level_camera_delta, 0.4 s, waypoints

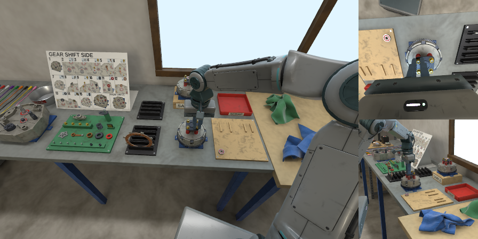R 74 499 442, 0 100 0, -100 0 2, 9. Base. Head 21 46. Camera 616, 0 72 69, 100 0 0

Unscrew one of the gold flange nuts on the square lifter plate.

R501501500500501500512 B500500500 E499500
